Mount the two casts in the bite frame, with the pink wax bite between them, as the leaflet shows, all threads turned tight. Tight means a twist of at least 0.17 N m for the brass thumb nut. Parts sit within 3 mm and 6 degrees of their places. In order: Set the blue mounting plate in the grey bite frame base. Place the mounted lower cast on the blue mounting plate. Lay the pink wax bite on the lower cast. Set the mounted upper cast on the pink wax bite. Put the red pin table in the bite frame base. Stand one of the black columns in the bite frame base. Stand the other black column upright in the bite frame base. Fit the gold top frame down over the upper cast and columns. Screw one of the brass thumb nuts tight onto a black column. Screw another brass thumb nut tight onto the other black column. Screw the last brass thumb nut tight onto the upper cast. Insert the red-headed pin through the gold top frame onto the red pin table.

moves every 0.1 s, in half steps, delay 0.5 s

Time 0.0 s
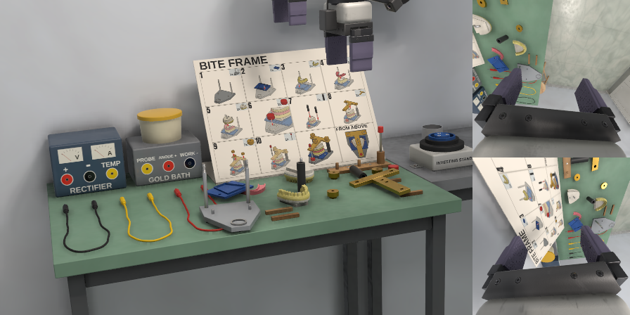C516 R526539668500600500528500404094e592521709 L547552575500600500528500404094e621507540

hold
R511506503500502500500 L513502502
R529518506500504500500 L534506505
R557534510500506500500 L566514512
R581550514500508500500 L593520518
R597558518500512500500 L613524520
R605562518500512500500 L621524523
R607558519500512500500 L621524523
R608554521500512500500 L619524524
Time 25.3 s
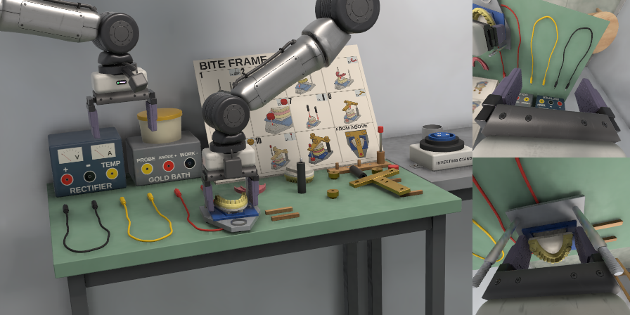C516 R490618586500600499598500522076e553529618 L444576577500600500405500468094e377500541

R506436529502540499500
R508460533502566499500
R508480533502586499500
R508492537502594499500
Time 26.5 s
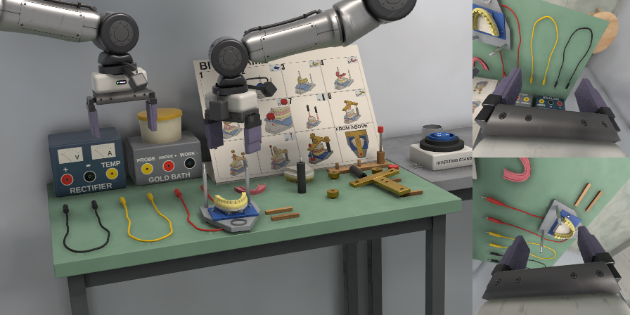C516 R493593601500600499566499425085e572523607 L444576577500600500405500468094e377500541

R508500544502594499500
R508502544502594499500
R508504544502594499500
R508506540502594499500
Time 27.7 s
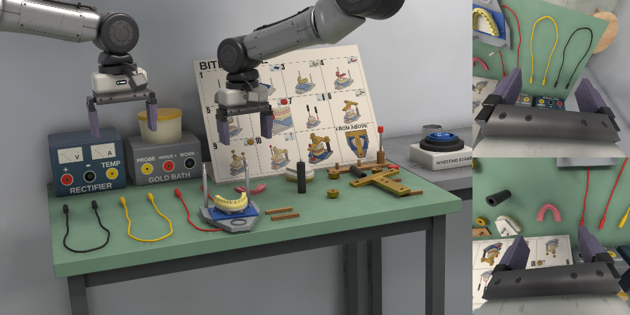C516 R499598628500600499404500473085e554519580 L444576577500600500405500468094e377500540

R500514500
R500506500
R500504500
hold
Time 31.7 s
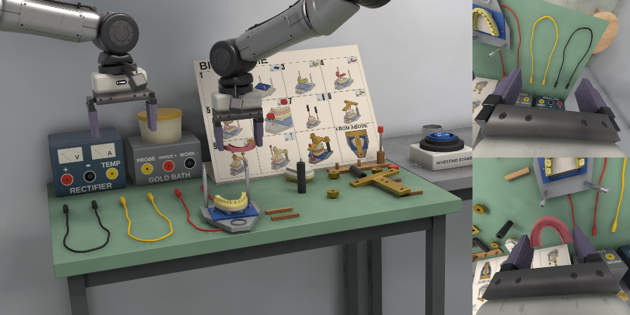C516 R494593606500600500402500480069e553509564 L444576577500600500405500468094e377500541

R498576489
R500560500
R500538500
R502522499
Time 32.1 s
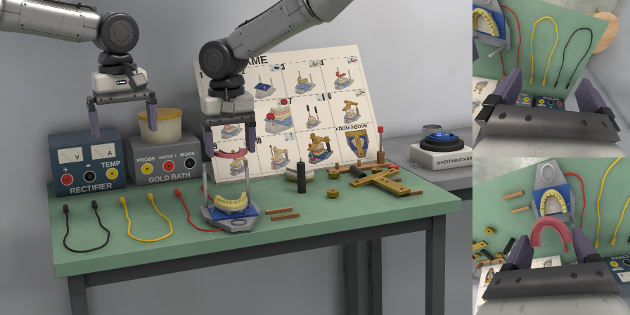C516 R490596588500600501403500477069e551504558 L444576577500600500405500468094e377500541

R502512499
R499506503
hold
R500502500
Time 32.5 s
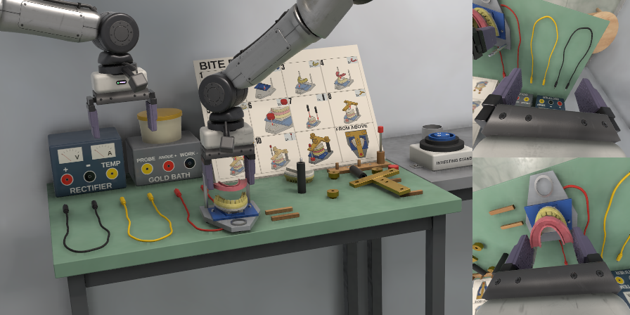C516 R490609586500600500403500477069e547509563 L444576577500600500405500468094e377500540

hold
hold
hold
R500500500498500501500
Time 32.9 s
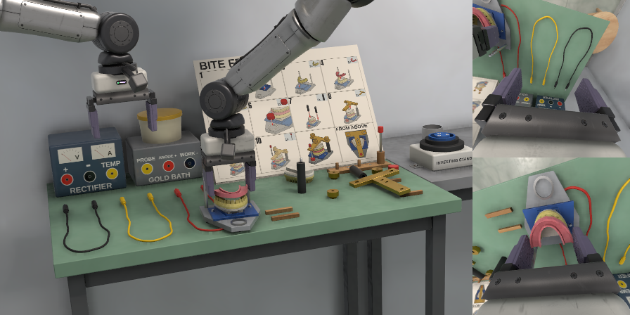C516 R490611587500600500403500477069e547510564 L444576577500600500405500468094e377500540

R501502502
R501504502
R500504500
R500504500
R500506500
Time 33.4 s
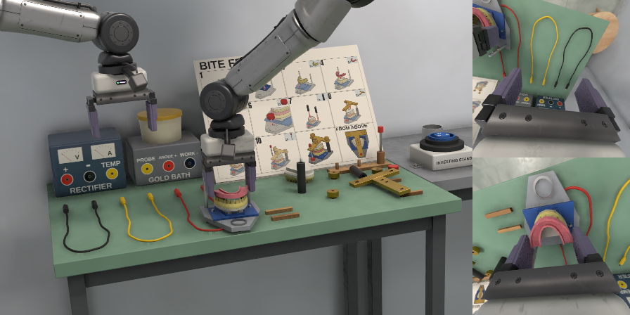C516 R490611586499600500403499477069e547510564 L444576577500600500405500468094e377500541

R500508500
R500508500
hold
R500502500
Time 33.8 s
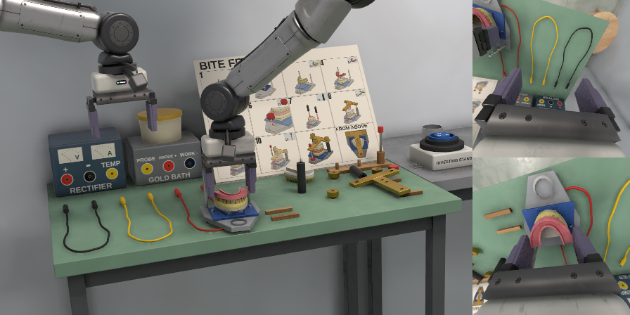C516 R490612587499600500403499477069e547510565 L444576577500600500405500468094e377500541

hold
hold
R500502500499500498510
hold
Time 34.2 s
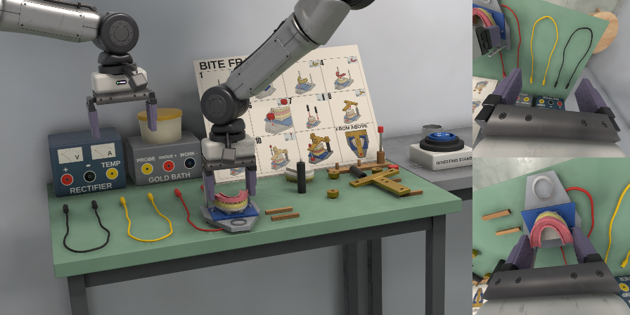C516 R490613587499600500403499477069e546511565 L444576577500600500405500468094e377500541

hold
hold
hold
hold
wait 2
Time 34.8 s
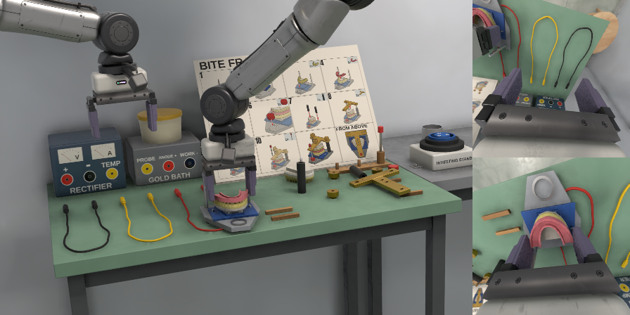C516 R490613587500600499403500477069e546511565 L444576577500600500405500468094e377500541

R500478500
R500452500
R502424499e530470468
R503410505500498500503
R518418529
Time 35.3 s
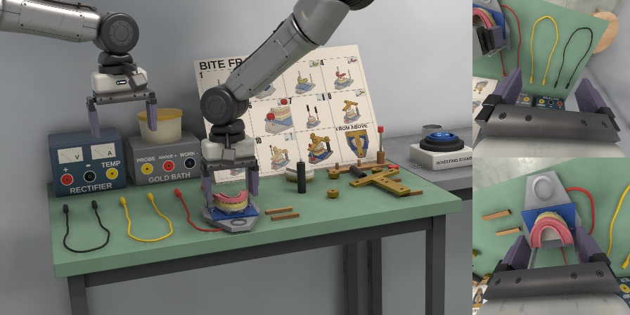C516 R490613587500600499403500477079e546511566 L444576577500600500405500468094e377500541

R535442554500496500500
R551480577500494500500
R557512587500492500500
R559528593502492499500
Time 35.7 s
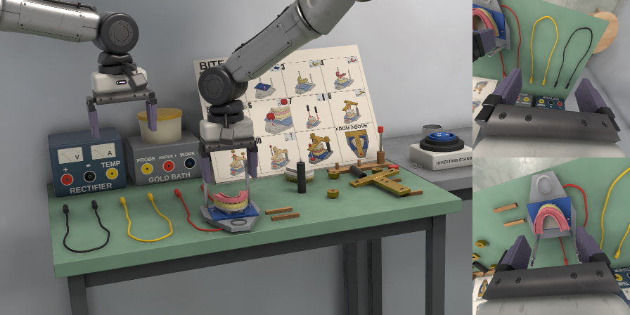C516 R490599587500600499403500477079e551505559 L444576577500600500405500468094e377500541

R559532593502492499500
R559532590500492500500
R560530592500492500500e546530573
R560530592500492500500
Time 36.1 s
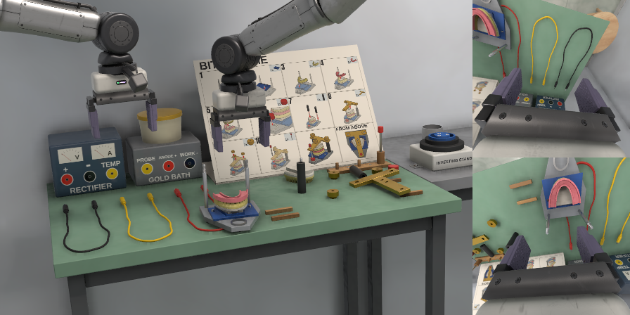C516 R500593601500600499404499473082e560507563 L444576577500600500405500468094e377500541

R558530591502494499500
R553528585502494499500
R551526577500494500500
R537522557500494500500
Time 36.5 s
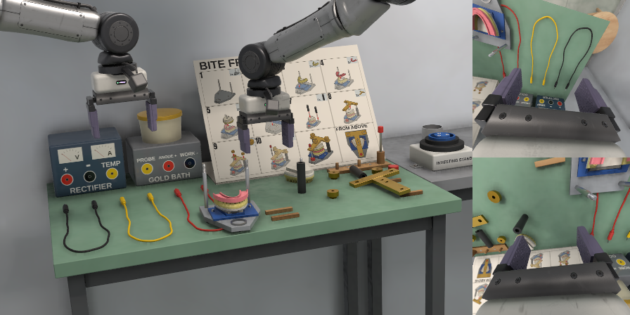C516 R512599621500600499406500467082e569514577 L444576577500600500405500468094e377500541

R523516535
R508512514
R503510505
R500508500
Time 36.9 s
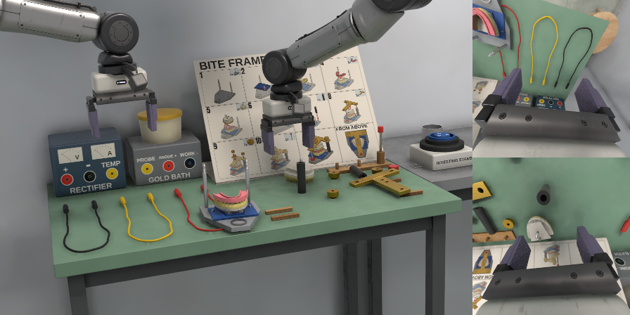C516 R524606639500600500407500463082e576518591 L444576577500600500405500468094e377500540

hold
hold
hold
hold
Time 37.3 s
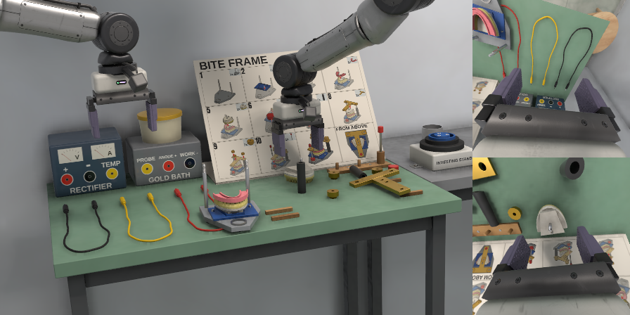C516 R527609644500600500408500461082e577519596 L444576577500600500405500468094e377500541

R499520498
R500540500
R498550501
R499548503
R500538500
R500526500
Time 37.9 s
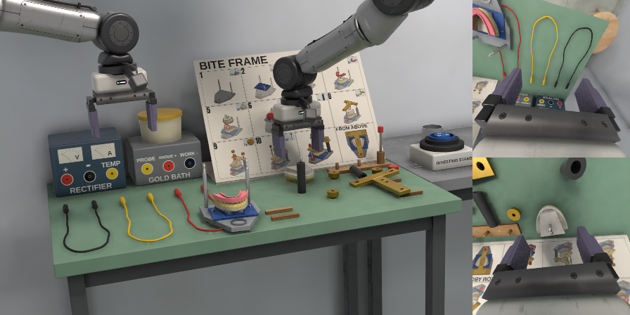C516 R527609644500600500408500461082e576519596 L444576577500600500405500468094e377500541

R500514500
hold
hold
R502500499501500502475
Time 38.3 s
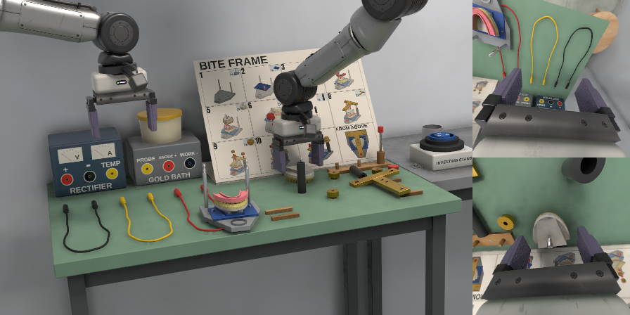C516 R527620644500600500408500461082e571522599 L444576577500600500405500468094e377500540

hold
R502500499500500500500
hold
hold
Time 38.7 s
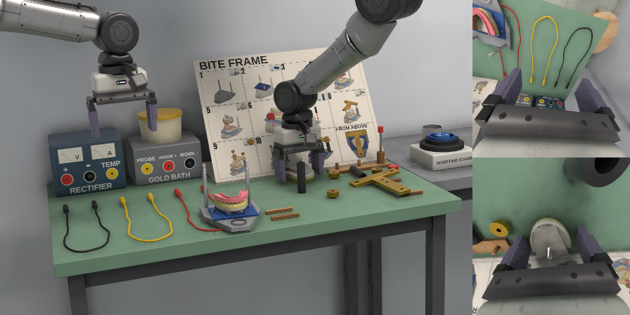C516 R527622644500600500408500461082e570522600 L444576577500600500405500468094e377500540

hold
hold
hold
hold
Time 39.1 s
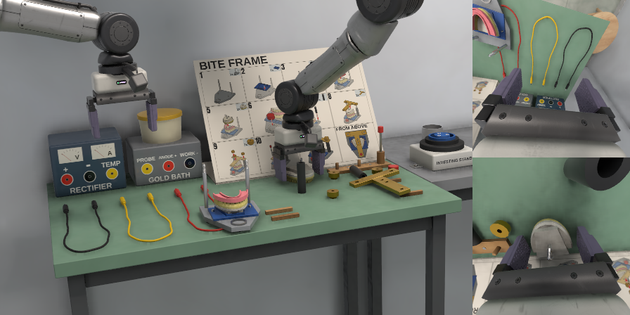C516 R527622644500600500408500461081e571522600 L444576577500600500405500468094e377500541

hold
R498478501
R497452499
R495428489
R485416472500502500500
R468424447500504500500
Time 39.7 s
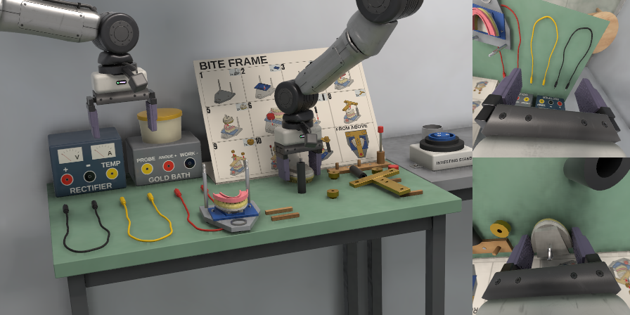C516 R527622644500600500408500461066e571522600 L444576577500600500405500468094e377500541

R453442426500506500500
R444456415500508500500
R443464410500510500500
R442468409500508500500e467476434
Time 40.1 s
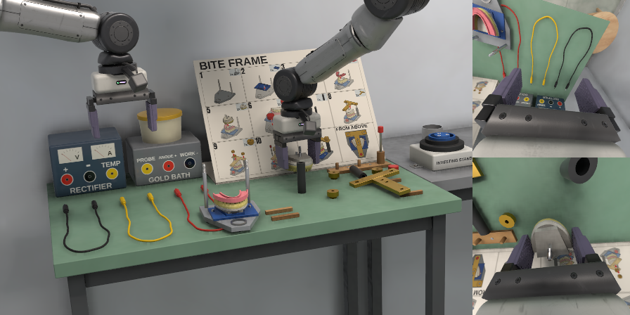C516 R526611642500600500408500461066e576518593 L444576577500600500405500468094e377500541

R442468409498508501500e466472436
R441468410498508501500e462468437
R442468409500508500500e459466436
R442468409500508500500e458464439
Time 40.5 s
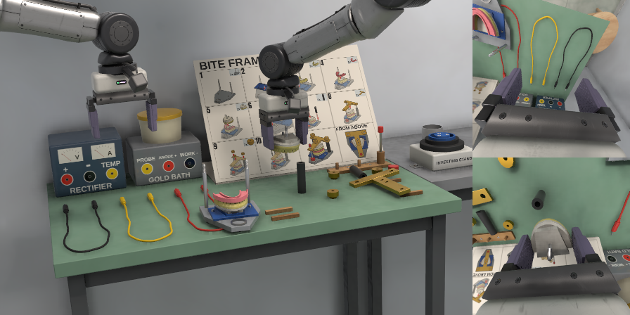C516 R516599627500600500406500466066e571513578 L444576577500600500405500468094e377500541

R443472410500508500500e459462443
R449500419500508500500
R457534433498506501500
R473566460
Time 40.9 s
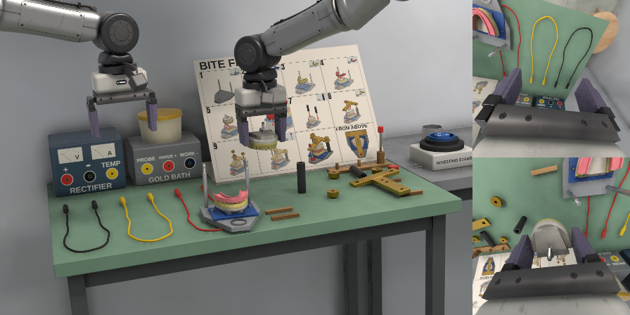C516 R504592607499600500404499472066e563507565 L444576577500600500405500468094e377500541

R491580485500502500500
R502568499
R500546500
R501526502
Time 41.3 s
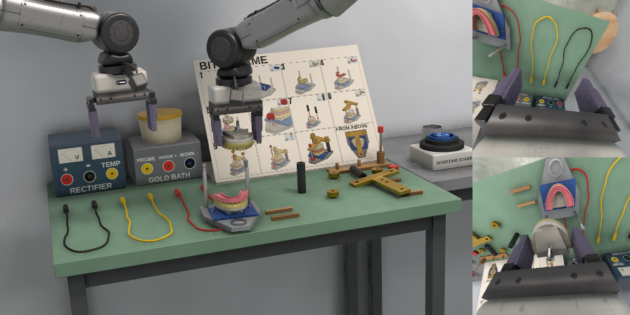C516 R493590589500600500402500478066e554502556 L444576577500600500405500468094e377500541

R500514500
R501506502
R500504500
hold
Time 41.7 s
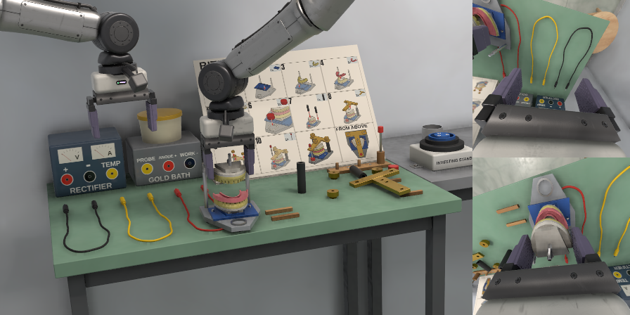C516 R490604586500600500402500479066e549507561 L444576577500600500405500468094e377500541

hold
hold
R500500500
R501502502
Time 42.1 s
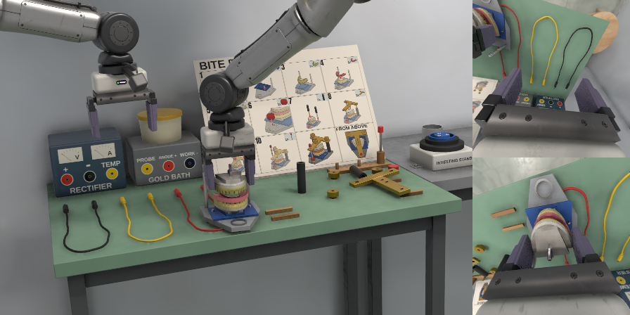C516 R490607586500600500402500479066e548508562 L444576577500600500405500468094e377500541

R501506502
R500508500
R500508500
R500508500
hold
R500502500501500502500
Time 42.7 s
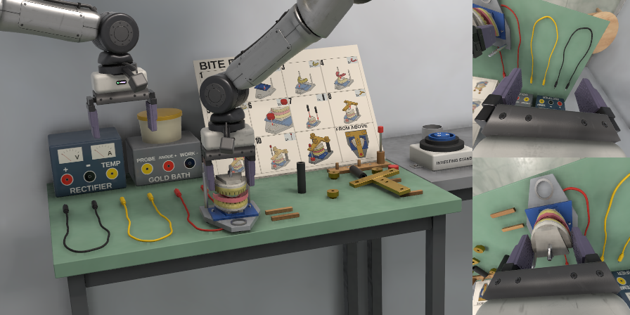C516 R490608586500600500402500479066e548508562 L444576577500600500405500468094e377500541

hold
R500500500
R500502500500500500510
hold
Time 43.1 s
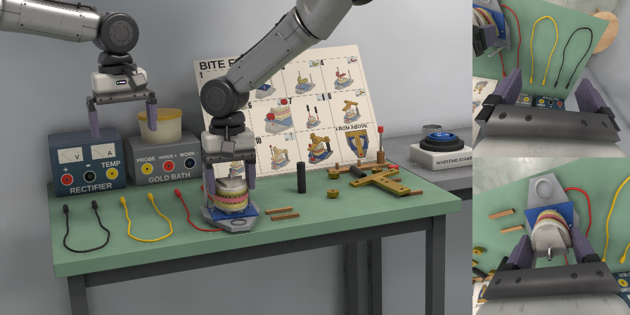C516 R490610586500600500402500479066e547509563 L444576577500600500405500468094e377500541

hold
hold
hold
hold
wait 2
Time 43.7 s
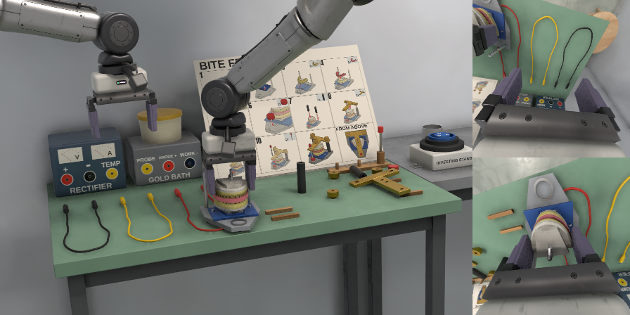C516 R490610586499600500402499479066e548509563 L444576577500600500405500468094e377500541

R500478500
R500452500
R503426501e526470470
R509412506500498500460e535466469
R533422524500492500460e552474482
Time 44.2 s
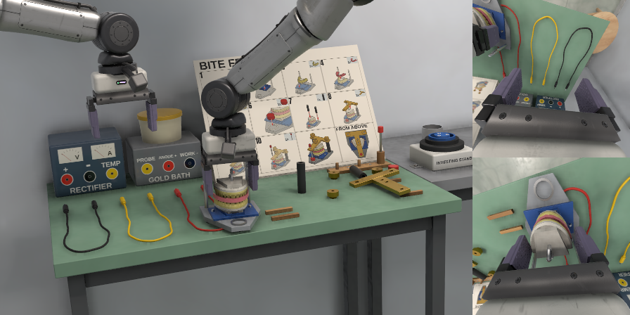C516 R490610586499600500402499479076e548509563 L444576577500600500405500468094e377500541

R560444541499484498460e569486502
R581472556501480497460e582500527
R588494561502478499500
R590506564500476500500
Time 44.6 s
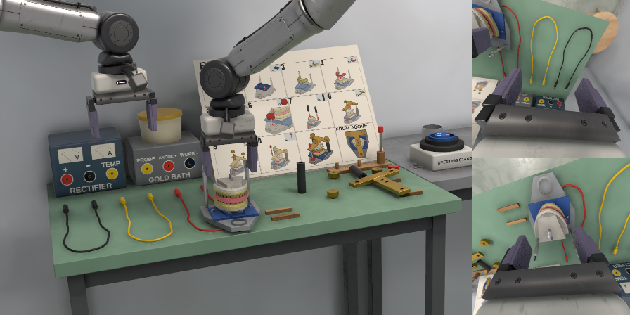C516 R491596587499600500402499478076e553503558 L444576577500600500405500468094e377500541

R591508566500476500500
R591508566500476500500
R592508563500478500500
R591506562500478500500
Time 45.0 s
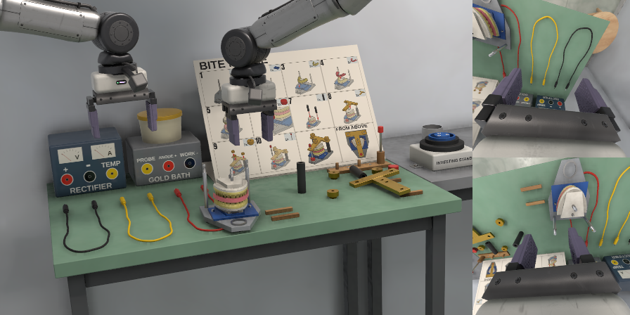C516 R506588597499600500406499466047e569502562 L444576577500600500405500468094e377500541

R589506563502476499500
R590506564502476499500
R590506564500478500500
R592506563500478500500
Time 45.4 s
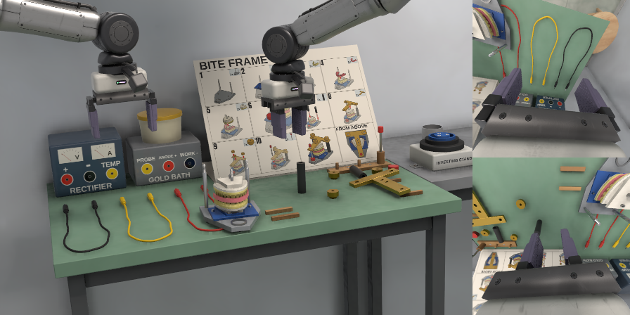C516 R526590610499600500413499450034e587502575 L444576577500600500405500468094e377500541

R590506564500476500500
R591506562500476500500
R591506562500478500500
R589508563500478500500
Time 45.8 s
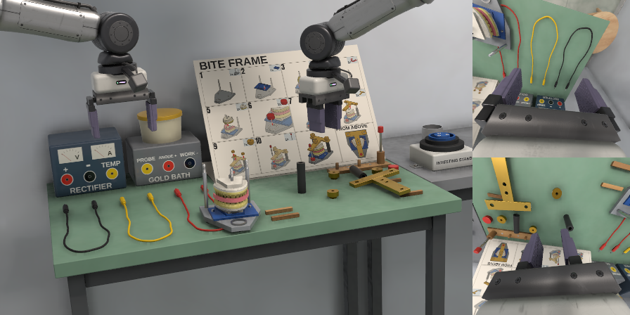C516 R545591624499600500423500436034e603498590 L444576577500600500405500468094e377500541

R587514562499478498500
R573538552499480498500
R555566537500486500500
R530584519500492500500
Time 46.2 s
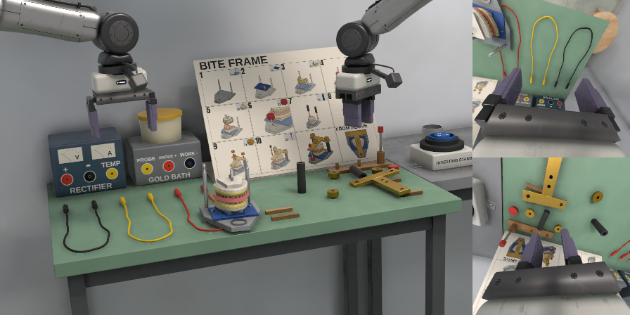C516 R564592637499600500436500424034e616490607 L444576577500600500405500468094e377500541

R510584505
R500566500
R497544499
R500524500
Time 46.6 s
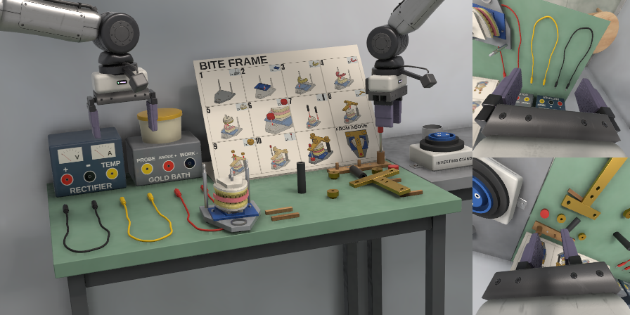C516 R580600648500600500447499415034e618488619 L444576577500600500405500468094e377500541

R500512500
R500506500
R500504500
hold
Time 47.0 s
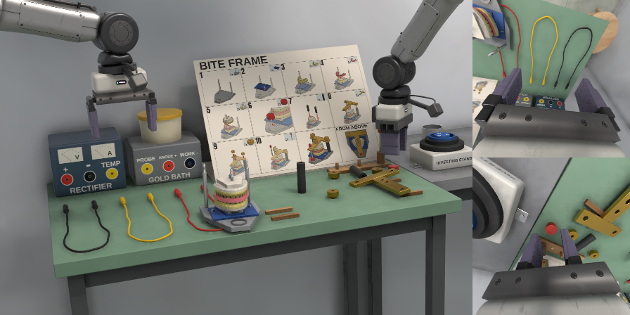C516 R581615649500600500448500415034e611498620 L444576577500600500405500468094e377500541

hold
hold
R500514500
R500528500503500501500
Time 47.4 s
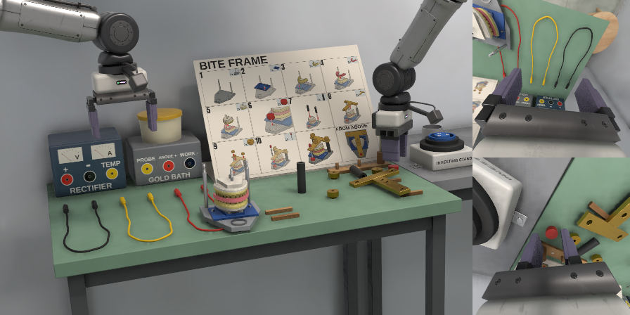C516 R582617649500600500448500415034e609499620 L444576577500600500405500468094e377500541

R499530498
R502524499
R501514502
hold
hold
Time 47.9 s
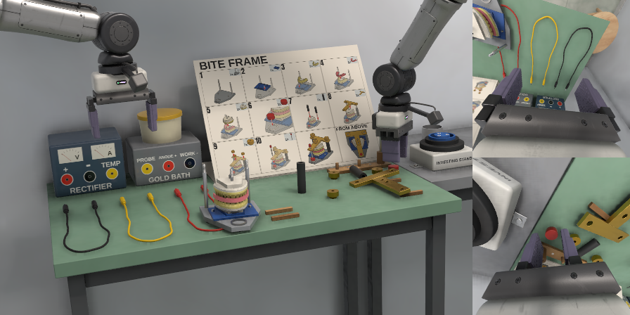C516 R582619649500600500448500415034e607502620 L444576577500600500405500468094e377500541

R500500500500500500481
R500500500
hold
hold
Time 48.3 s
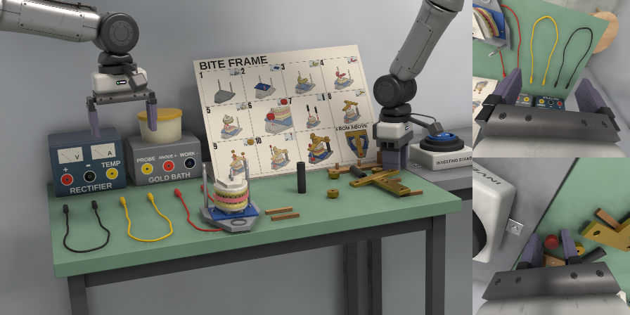C516 R582623649500600501448501415034e605504621 L444576577500600500405500468094e377500541

hold
hold
hold
hold
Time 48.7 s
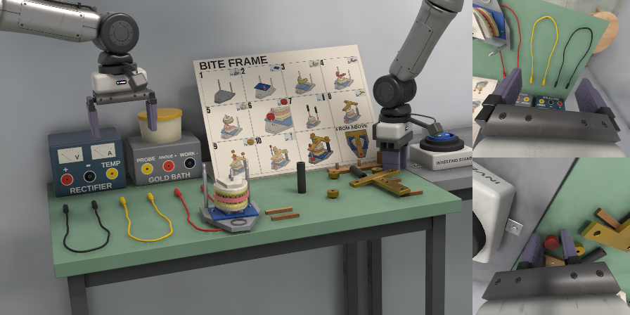C516 R582623649500600501448501415024e605504620 L444576577500600500405500468094e377500541

R499480498500500500490
R494458494500502500500
R485446483500504500500
R466448467500508500500
R443460448500514500500
R426474432500518500500
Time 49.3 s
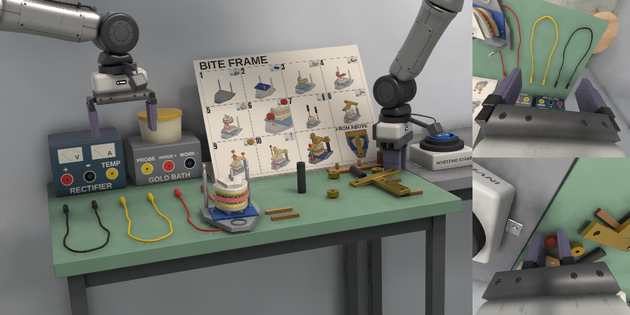C516 R581622649499600501448500415022e606503620 L443576577500600500405500468094e377500541

R418482426498520501500
R417482424500520500500
R419482425500518500500
R419484425500518500500
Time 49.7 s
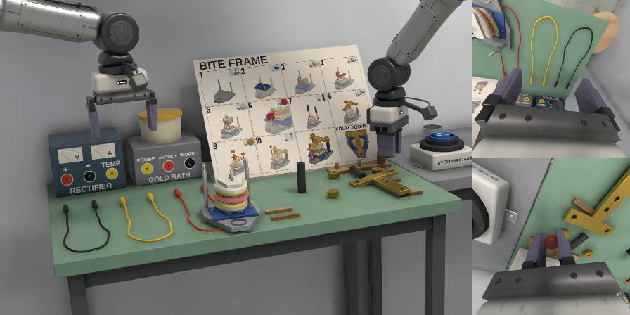C516 R575611643500600501443501418022e610498612 L444576577500600500405500468094e377500541

R419484428500518500500
R418484426500520500500
R419484425500520500500
R419484425500518500500
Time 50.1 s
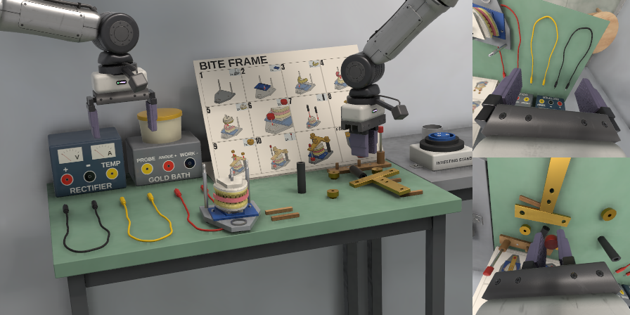C516 R557607627500600500432500427022e603500596 L444576577500600500405500468094e377500541

R420484427500518500500
R419484425500518500500
R419482425501518502500
R419482425501518502500e430484439
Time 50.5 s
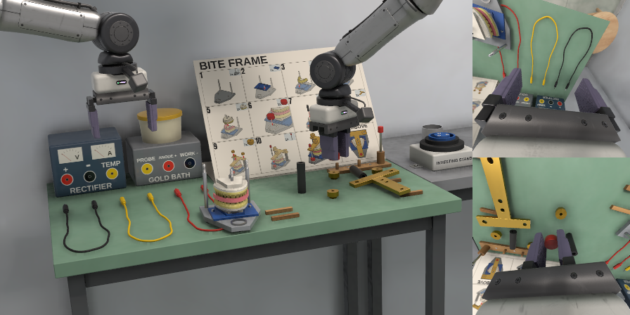C516 R540604611500600500422500437022e591502579 L444576577500600500405500468094e377500541

R420484427500520500500
R419484428498520501500
R418484426498518501500
R420490427500518500500
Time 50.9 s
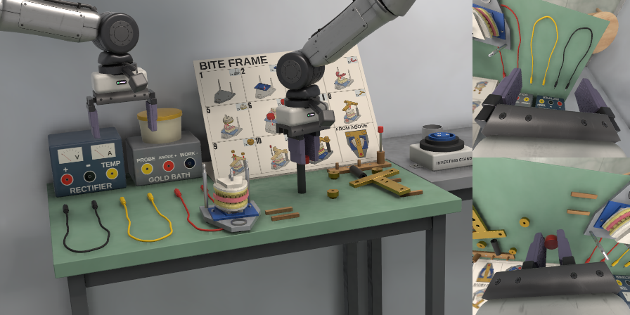C516 R523600595500600501414500448022e576500563 L444576577500600500405500468094e377500541

R431518436500516500500
R446550449500512500500
R469574472500508500500e453542531
R487580489e483560553
